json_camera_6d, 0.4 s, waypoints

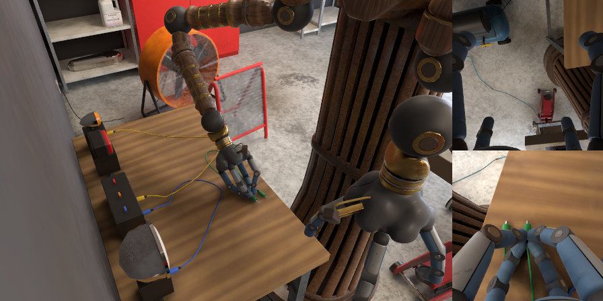R 82 147 1195, 46 89 0, -85 44 29, 5, tips 0 -13 177, 12 -1 177, 2 12 178, -13 -2 177. L 264 186 625, 2 77 64, -89 -27 36, 195, tips 0 110 179, 110 0 179, 0 -110 179, -110 0 179. Camera 898, -1 -77 -63
{"right": {"position": [0.082, 0.147, 1.195], "rotation": [-0.257, 0.135, -0.957, -0.850, 0.439, 0.290], "gripper": 0.005, "thumb": [0.000, -0.013, 0.177], "index": [0.012, -0.001, 0.177], "middle": [0.002, 0.012, 0.178], "ring": [-0.013, -0.002, 0.177]}, "left": {"position": [0.264, 0.186, 0.625], "rotation": [-0.452, 0.573, -0.683, -0.892, -0.275, 0.359], "gripper": 0.195, "thumb": [0.000, 0.110, 0.179], "index": [0.110, 0.000, 0.179], "middle": [0.000, -0.110, 0.179], "ring": [-0.110, 0.000, 0.179]}}

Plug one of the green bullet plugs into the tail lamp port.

{"right": {"position": [0.082, 0.128, 1.180], "rotation": [-0.257, 0.135, -0.957, -0.850, 0.439, 0.290], "gripper": 0.000, "thumb": [0.000, -0.011, 0.176], "index": [0.008, 0.000, 0.175], "middle": [0.000, 0.006, 0.174], "ring": [-0.008, 0.000, 0.175]}, "left": {"position": [0.264, 0.186, 0.625], "rotation": [-0.452, 0.574, -0.683, -0.892, -0.275, 0.359], "gripper": 0.195, "thumb": [0.000, 0.110, 0.179], "index": [0.110, 0.000, 0.179], "middle": [0.000, -0.110, 0.179], "ring": [-0.110, 0.000, 0.179]}}
